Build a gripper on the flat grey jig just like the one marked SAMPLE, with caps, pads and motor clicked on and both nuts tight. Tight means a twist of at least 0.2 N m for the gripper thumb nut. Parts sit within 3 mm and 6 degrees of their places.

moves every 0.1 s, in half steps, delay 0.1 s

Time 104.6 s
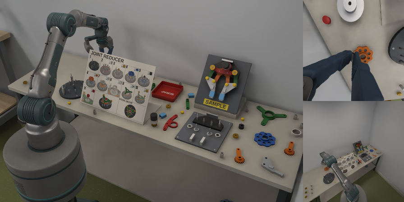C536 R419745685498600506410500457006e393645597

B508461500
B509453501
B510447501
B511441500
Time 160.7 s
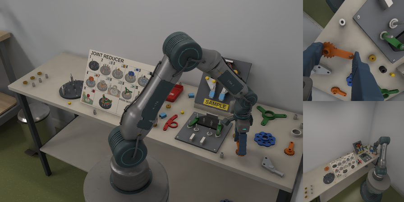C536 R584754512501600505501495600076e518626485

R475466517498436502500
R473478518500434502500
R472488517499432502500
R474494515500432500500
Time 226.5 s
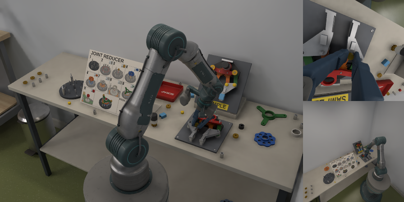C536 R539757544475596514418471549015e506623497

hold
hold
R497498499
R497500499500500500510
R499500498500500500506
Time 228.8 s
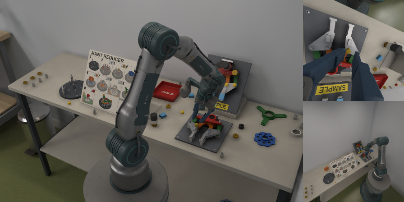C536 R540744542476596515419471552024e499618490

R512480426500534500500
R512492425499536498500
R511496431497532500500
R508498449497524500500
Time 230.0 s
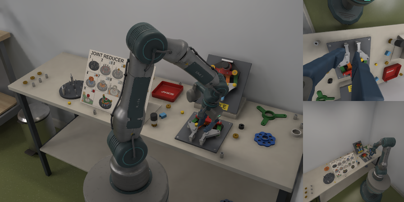C536 R543739521483596522442472577024e489614478

B494532500
B492542500
B490550500
B489557500
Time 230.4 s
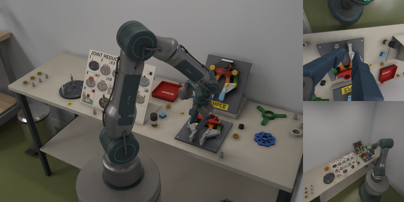C536 R533739527483596522442472577024e480614483

B488563500
B487568500
B487570500
B487570500
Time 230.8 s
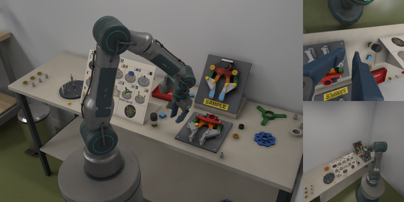C536 R511739540483596522442472577024e458614496

B487569500
B487566501
B488561501
B490554500
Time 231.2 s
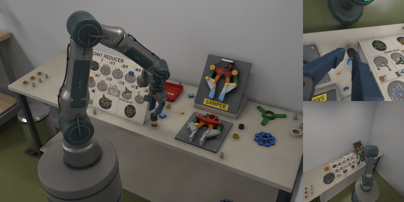C536 R486739555483596522442472577024e433614511

B492546500
B493536500
B495526500
B497515500
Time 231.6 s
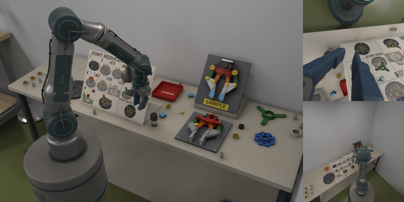C536 R469739566483596521442473577024e416614521

hold
hold
hold
hold
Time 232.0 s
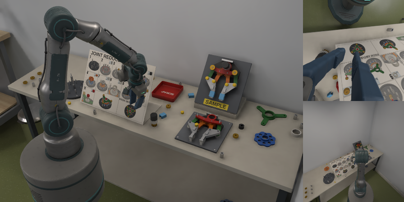C536 R466739568483596522442472577024e413614523

hold
R504498485500510500500
R513498467500522500500
R522498442498534499500
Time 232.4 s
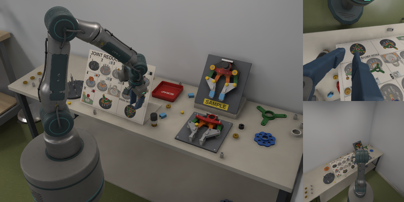C536 R467739567483596522444472578024e413614523

R530498429499544497500
R538498429499550497500
R546498442498552499500
R566498470496554499500
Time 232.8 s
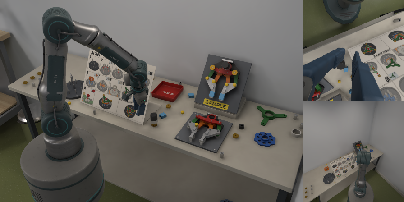C536 R474739552492596526473473592024e412613517

R582498500496554499500
R599498531498550500500
R605498555498546498500
R607498572498542498500
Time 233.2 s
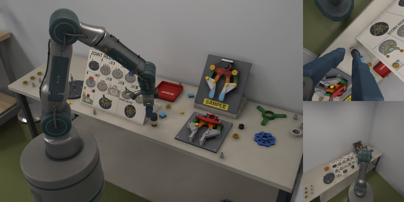C536 R489739552500597526504474597024e419615519

R602496581500538498500
R601498582500534498500
R598504582501532496500
R591520578501530496500
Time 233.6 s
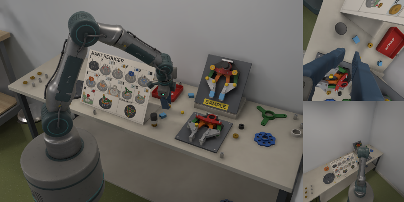C536 R511739568506597523531476592024e433621527

R578534568501526497500
R555550549501518497500
R533558530501512497500
R512550514
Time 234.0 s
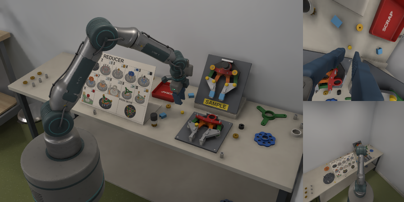C536 R528746581511597521547477585024e447631536

R503534505
R497516502
hold
hold
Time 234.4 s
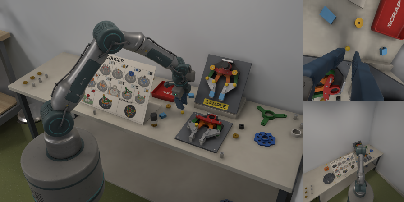C536 R530754583512597521549476584024e451635539

hold
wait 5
R495512503
R496528505
R496544505
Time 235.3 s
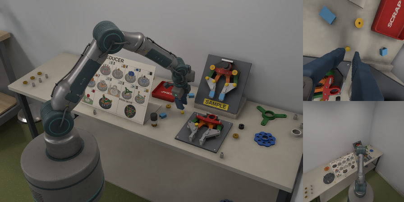C536 R529755583512597521549476584024e451636539

R497548502
R497542499
R496528498
R496516498
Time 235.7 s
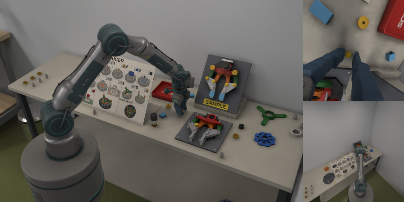C536 R529765584512597521549476584024e455640541

R495508496
hold
hold
R497504499500500500489
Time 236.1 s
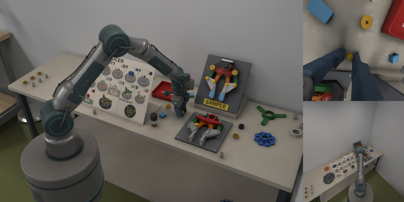C536 R529767583512597521549476584023e456641541

hold
hold
hold
hold
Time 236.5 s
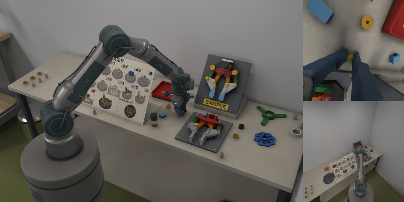C536 R529767583512597521549476584016e456641541

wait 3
R498484501
R497464499500502500500
R500438493500506500500
R504424484500514500500
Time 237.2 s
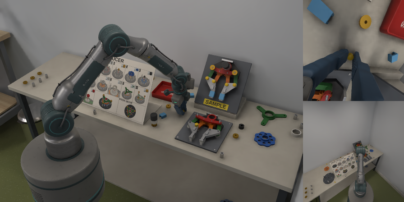C536 R529763583512597521550476583016e453638540

R518424468502530499500
R528436451502544499500
R538458437502556499500
R541478432499562499500
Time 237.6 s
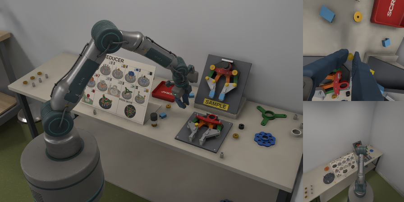C536 R533751577516597519564475572016e450633536

R541492429499564499500
R540496428500564497500
R541496427499564497500
R539498428499564497500
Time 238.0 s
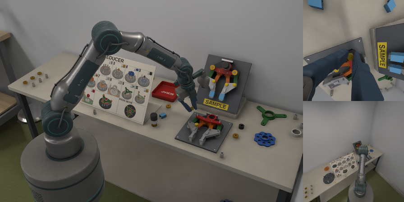C536 R542748563523597510589475537016e451633532

R540498428499566498500
R539498427498566498500
R540500428498564498500
R537504429498562498500
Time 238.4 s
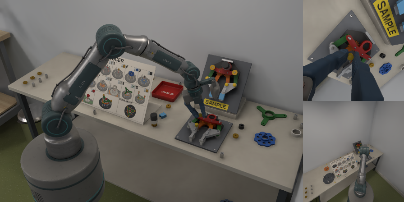C536 R551748546526597497596474487016e456637528

R533508435498556498500
R526512446497548497500
R515516468497530497500
R504516487499514498500
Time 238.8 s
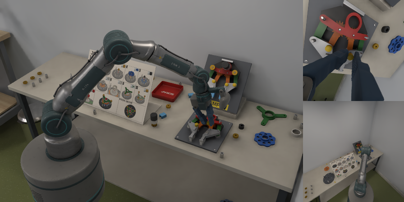C536 R558751534524596486584473454016e462642526

R498510497
R497502499
hold
hold
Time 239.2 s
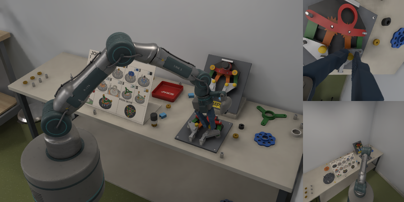C536 R559753533523596485583472451016e463643526

R497500502
R495502503502500499500
R495506503
R497506502
R498508501
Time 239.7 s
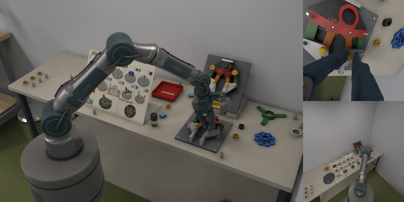C536 R558754533524596486583472451016e463643526

R498506501
R497506499
R497506499
R497508499499500498490
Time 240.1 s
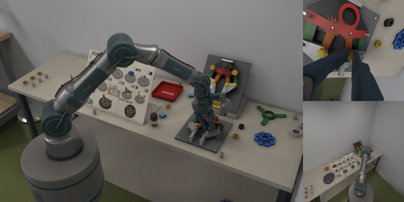C536 R559756534524596486583472451016e464644527

R497508499
R496510500
R497512499
R497516499
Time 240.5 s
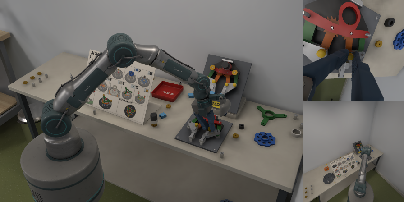C536 R559757534525596486582471451015e464644527

R496520500
R496522500
R498498501
R497498499
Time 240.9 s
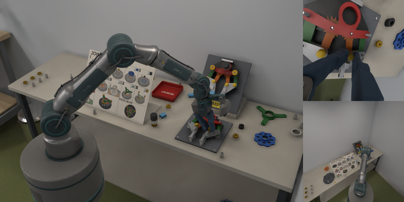C536 R559757534525596486582471451015e464644527

hold
hold
hold
hold
hold
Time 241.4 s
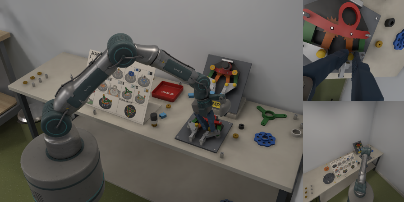C536 R559757534525596486582472451015e464644527

R496496500
R496494500
hold
R497494499
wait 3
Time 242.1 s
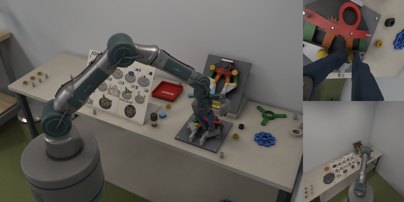C536 R558757534524596486582472451015e464644527

hold
R497494499
hold
hold
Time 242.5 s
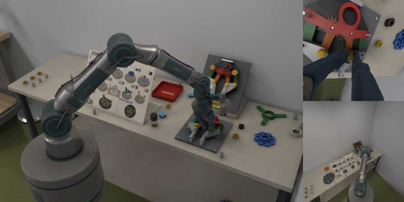C536 R558757534524596486582472451015e464644527

hold
R497498499
R497500499502500499510
R497500499502500499506
hold
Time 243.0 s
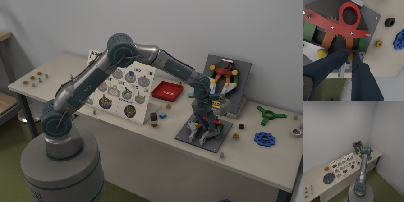C536 R559757534525596486582472451015e464644527

hold
hold
hold
hold
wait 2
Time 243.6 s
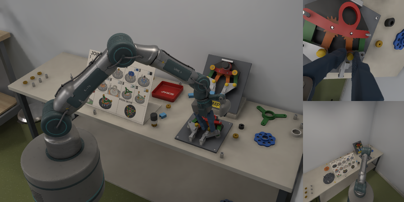C536 R559757533525596486582472451021e464644527

hold
R498482501
R499460498
R497430499500498500500
R493410500500496500503
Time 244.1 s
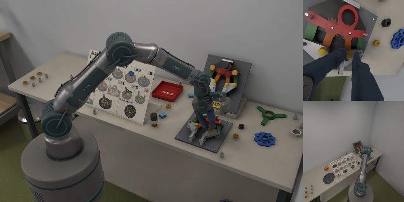C536 R559752533525596486582472451021e462642526

R483398507500486500500
R468400513498472501500
R450422522498454501500
R436450529501442502500
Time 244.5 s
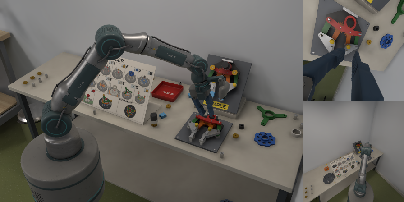C536 R555733535526596490589472463024e454634525

R425476533501434502500
R416490537500432502500
R404498542500432502500
R393498548500432502500
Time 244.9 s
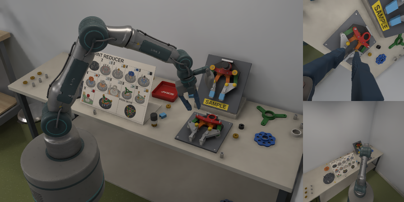C536 R539729542528596502596472507024e440624523

R382498552500432502500
R374498553499432502500
R370498555501432503500
R369498555501434503500
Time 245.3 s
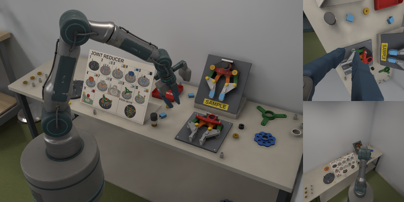C536 R515729553523596514581473551024e424617522

R367498557500436503500
R367498557500436503500
R366496556500438503500
R368496555499438503500
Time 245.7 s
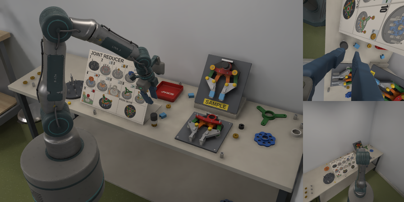C536 R489729564515596522550473582024e409612520

R366498554499438503500
R367498554500438504500
R366498554499438504500
R365498555500438502500
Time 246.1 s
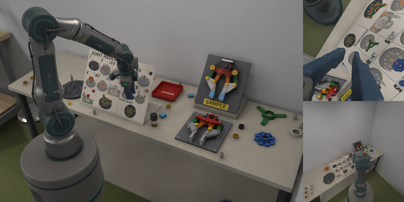C536 R458729577502597525506475597024e394610516

R365498554500436502500
R367498553500436502500
R367498552499438504500
R366498553501440504500
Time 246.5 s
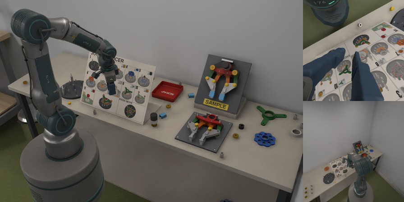C536 R435729586493597523468476592024e390610513

R366496551501440503500
R368496551501442503500
R367496552501446503500
R368498553502450504500
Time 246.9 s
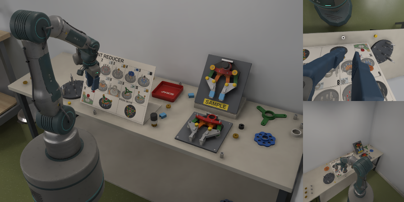C536 R408729596485597517434477571024e390610513

R371498551501458504500
R376498547501466504500
R392508542500480503500
R413522535
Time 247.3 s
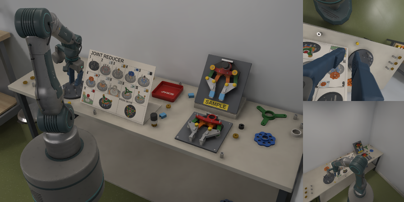C536 R383729606480597512417477550024e390611520

R434554527
R451580519
R472592511502500503500
R487584505
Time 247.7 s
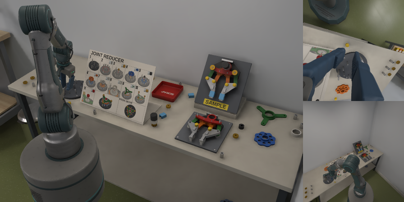C536 R370744612480597511416477549024e388614538

R496564500
R499542498
R501520497
R501506497
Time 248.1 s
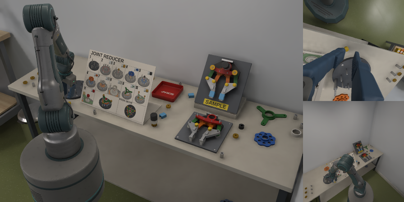C536 R369754612479597512416476549024e387616545

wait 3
R501498497
R502498496
hold
hold
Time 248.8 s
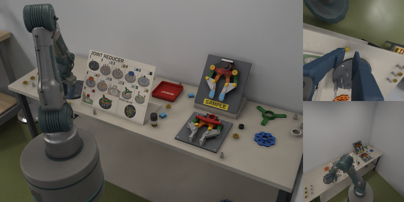C536 R369754612479597512416476549024e387616546

hold
R502512499
R503530498
R503546498
R501550497
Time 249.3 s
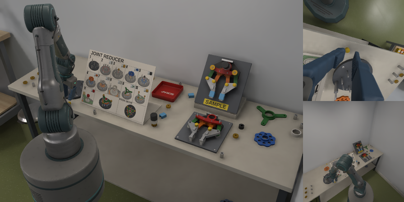C536 R370757612479597512416476549024e387617549

R501542497
R501528497
R502516496
R501508495
